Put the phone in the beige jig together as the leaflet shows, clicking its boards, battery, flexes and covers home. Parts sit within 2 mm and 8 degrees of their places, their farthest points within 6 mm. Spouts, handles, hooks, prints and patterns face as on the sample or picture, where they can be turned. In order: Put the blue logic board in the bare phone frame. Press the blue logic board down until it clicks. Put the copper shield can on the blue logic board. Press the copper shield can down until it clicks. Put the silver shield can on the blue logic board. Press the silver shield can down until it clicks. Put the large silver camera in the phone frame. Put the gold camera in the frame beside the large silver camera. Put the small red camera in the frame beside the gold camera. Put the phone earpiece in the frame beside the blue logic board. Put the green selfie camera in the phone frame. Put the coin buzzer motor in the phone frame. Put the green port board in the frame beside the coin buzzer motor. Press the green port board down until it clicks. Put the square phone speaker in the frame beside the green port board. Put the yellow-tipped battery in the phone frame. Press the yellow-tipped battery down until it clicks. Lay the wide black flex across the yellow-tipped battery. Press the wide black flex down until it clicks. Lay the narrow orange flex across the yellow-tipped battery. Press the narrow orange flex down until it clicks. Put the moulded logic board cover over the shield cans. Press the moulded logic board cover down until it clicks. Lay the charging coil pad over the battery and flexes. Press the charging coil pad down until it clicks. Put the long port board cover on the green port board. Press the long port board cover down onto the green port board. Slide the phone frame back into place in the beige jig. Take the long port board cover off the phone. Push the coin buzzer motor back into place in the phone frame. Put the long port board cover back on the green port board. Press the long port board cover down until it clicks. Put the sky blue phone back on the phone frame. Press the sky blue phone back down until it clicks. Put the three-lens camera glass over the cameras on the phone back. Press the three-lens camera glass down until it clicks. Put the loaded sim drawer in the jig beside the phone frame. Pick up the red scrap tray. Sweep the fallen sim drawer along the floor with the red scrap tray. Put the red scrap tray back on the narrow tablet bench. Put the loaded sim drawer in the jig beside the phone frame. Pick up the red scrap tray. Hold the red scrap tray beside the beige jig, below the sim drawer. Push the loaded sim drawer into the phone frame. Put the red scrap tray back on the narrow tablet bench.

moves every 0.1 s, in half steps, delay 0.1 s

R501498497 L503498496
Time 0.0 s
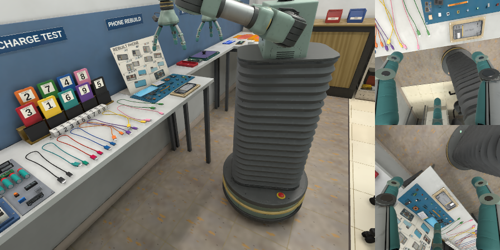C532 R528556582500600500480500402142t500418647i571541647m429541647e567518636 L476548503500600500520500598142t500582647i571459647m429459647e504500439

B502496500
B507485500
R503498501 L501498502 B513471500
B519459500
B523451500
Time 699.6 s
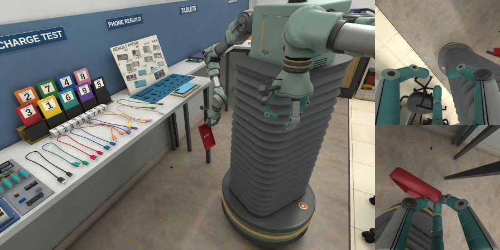C532 R522688542475593528575500566000t500490646i505503646m495503646e531584575 L562579371499600500420499559036t500526633i523487633m478487633e612527322

hold
hold
hold
hold
Re516504505
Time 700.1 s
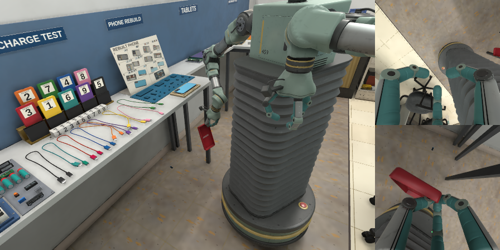C532 R521688541475593528574500567000t500490646i505503646m495503646e530584575 L563579371500600500419500559036t500526633i523487633m478487633e613527322

Re534510511
Re549514514
R502498499e552516512
Re556518510
Re559518508
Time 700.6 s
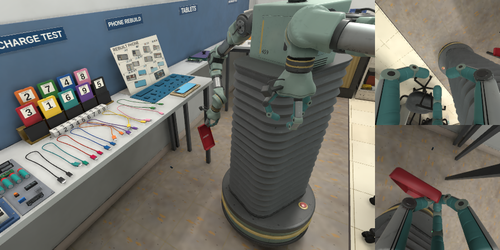C532 R521688541475593528574500567000t500490646i505503646m495503646e538586577 L563579371500600500419500559036t500526633i523487633m478487633e613527322

Re563520507
Re565520503
Re568524499
Re571524496
Re574526489
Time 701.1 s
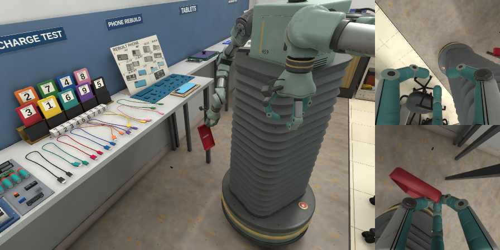C532 R521688541475593528574500567000t500490646i505503646m495503646e552591578 L563579371500600500419500559036t500526633i523487633m478487633e613527322

Re575528484
Re577530478
Re578530471
Re578530464
Re577532458
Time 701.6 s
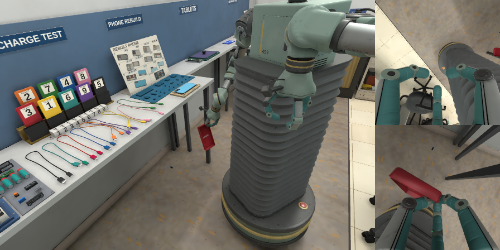C532 R521688541475593528574500567000t500490646i505503646m495503646e570597575 L563579371500600500419500559036t500526633i523487633m478487633e613527322

Re574532452
Re570532445
Re555526454
R501498502
hold
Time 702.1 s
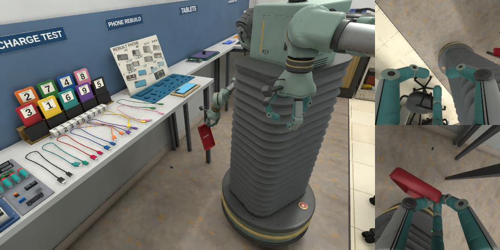C532 R521688541475593528574500567000t500490646i505503646m495503646e587604564 L563579371500600500419500559036t500526633i523487633m478487633e613527322

hold
hold
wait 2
R500500500 L503500501
R500506500e503510496 L501506502e500508500
R500514500e503518496 L501514502e500516500
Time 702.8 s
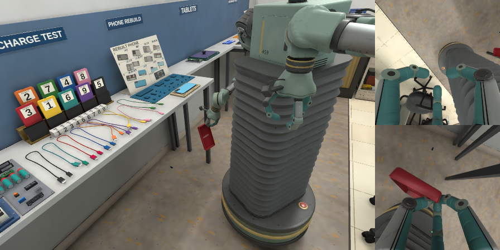C532 R521688541475593528574500567000t500490646i505503646m495503646e588605563 L563579371500600500419500559036t500526633i523487633m478487633e613527322

R503524501e503528496 L501524502e498526501
R501530502e500534500 L501530502e500534500
R501538502e500542500 L501538502e500542500
R500546500e498548501 L503546501e500548500
R500552500e497550499 L503552501e500552500
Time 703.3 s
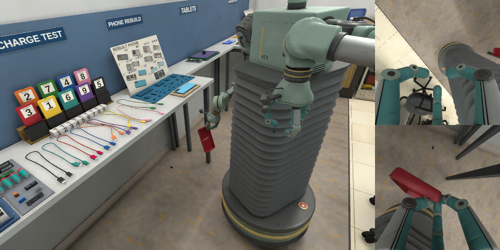C532 R521694541475593528574500567000t500490646i505503646m495503646e588611563 L563586371500600500419500559036t500526633i523487633m478487633e613534322

R500556500e496550497 L503556501e500554500
R503552501e497548499 L501550502e500550500
R502548499e499548498 L501548502e500550500
R503542501e500546500 L501542502e500546500
R501542502e500546500 L501542502e500546500
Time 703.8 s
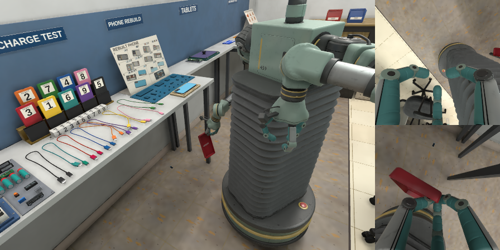C532 R521707541475593528574500567000t500490646i505503646m495503646e587623562 L563599371500600500419500559036t500526633i523487633m478487633e613546322

R501544502e500546500 L501542502e500546500
R500544500e500546500 L501544502e500546500
R500544500e499546498 L501544502e500546500
R502544499e500546500 L503544501e500546500
R503544501e500546500 L503542501e500546500
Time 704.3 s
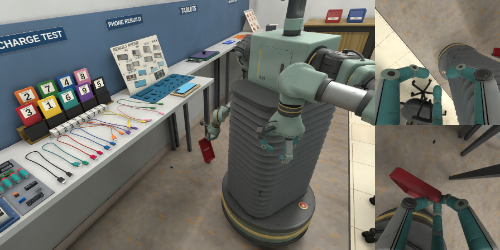C532 R521717541475593528574500567000t500490646i505503646m495503646e587633562 L563608371500600500419500559036t500526633i523487633m478487633e613557322

R500542500e500546500 L503542501e500546500
R501542502e498546501 L501542502e500544500
R500542500e500548500 L501542502e500546500
R501546502e500548500 L501546502e500548500
R500546500e500548500 L500546500e500548500
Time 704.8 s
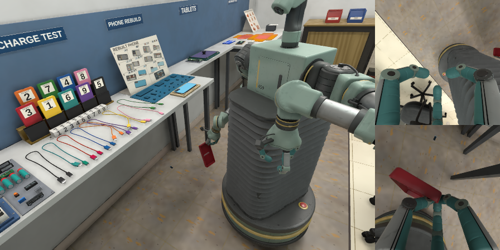C532 R521728541475593528574500567000t500490646i505503646m495503646e587644562 L563619371500600500419500559036t500526633i523487633m478487633e613567322

R500546500e498548501 L500546500e500548500
R500546500e498550501 L501546502e500550500
R501548502e500550500 L503548501e500552500
R501548502e500550500 L503546501e500550500
R502548499e500550500 L501546502e500550500
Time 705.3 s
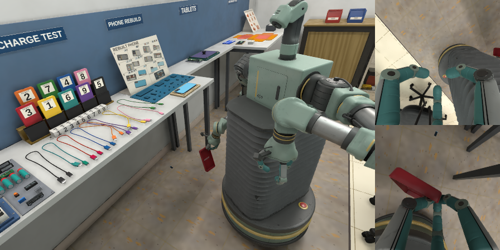C532 R521740541475593528574500567000t500490646i505503646m495503646e587656562 L563632371500600500419500559036t500526633i523487633m478487633e613579322

R502548499e500550500 L501548502e498550501
R500548500e500550500 L501548502e498550501
R500546500e500550500 L501546502e500550500
R500548500e500550500 L501546502e500550500
R500548500e500550500 L500548500e500550500
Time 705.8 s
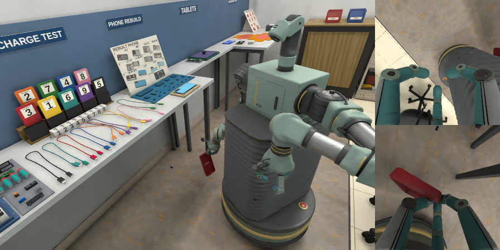C532 R521752541475593528574500567000t500490646i505503646m495503646e587668562 L563643371500600500419500559036t500526633i523487633m478487633e613591322

R501546502e500548500 L500548500e500550500
R501544502e500548500 L500544500e500548500
R501544502e500548500 L503544501e500548500
R500546500e500548500 L503546501e500548500
R500544500e500548500 L501544502e500546500
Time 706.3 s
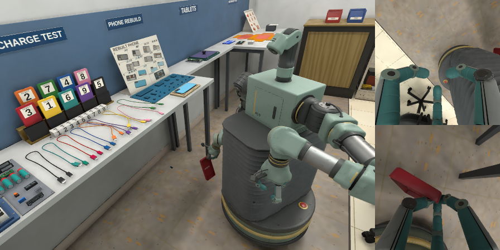C532 R521764541475593528574500567000t500490646i505503646m495503646e587679562 L563655371500600500419500559036t500526633i523487633m478487633e613602322

R500538500e501546502 L501538502e498544501
R500530500e504542503 L501528502e498538501
R500520500e503530501 L501520502e500528500
R500512500e500518500 L500512500e500516500
hold
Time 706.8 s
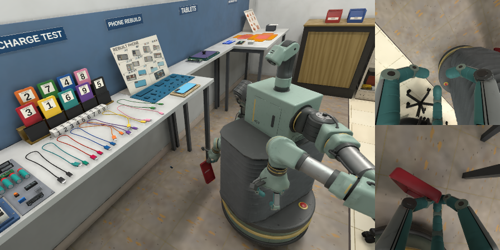C532 R521772541475593528574500567000t500490646i505503646m495503646e588689563 L563664371500600500419500559036t500526633i523487633m478487633e613612322

hold
hold
B502500500
B511499501
B526498502
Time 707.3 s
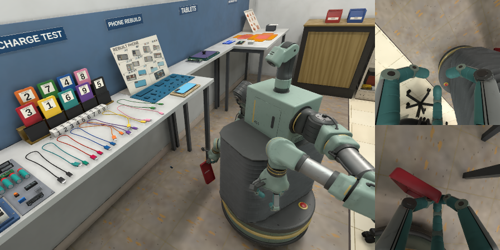C532 R521773541475593528574500567000t500490646i505503646m495503646e588690563 L562664370499600500419499559036t500526633i523487633m478487633e613612322

B540497503
L495502498 B547497503
B544497502
B533498502
B516499501
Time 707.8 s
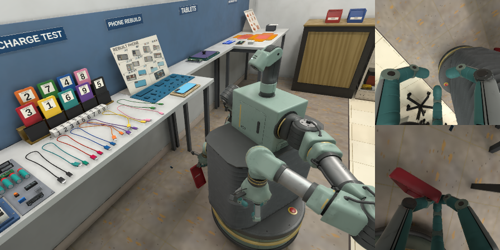C532 R502773532475593528574500568000t500490646i505503646m495503646e569690555 L545665362500600500419500558036t500526633i523487633m478487633e596612314

hold
hold
hold
hold
hold
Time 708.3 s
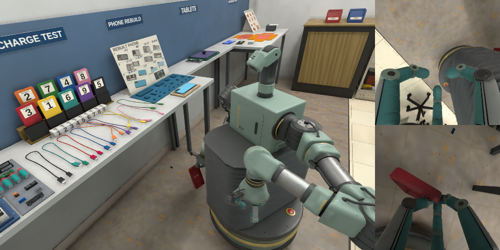C532 R499773531474593527574500568000t500490646i505503646m495503646e565690553 L543664361499600500418500558036t500526633i523487633m478487633e593612313

hold
hold
R492498511502500504500e484494513
R482498526506500506500e472488524
R469498544509500509500e467486527
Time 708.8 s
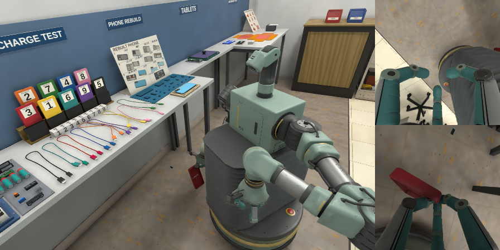C532 R498773532473592528574500568000t500490646i505503646m495503646e565690554 L542664361500600500418500558036t500526633i523487633m478487633e593612313

R463500557513500511500
R455500568515500515500
R451500573518500515500
R450502575518500515500
R451502573518500515500
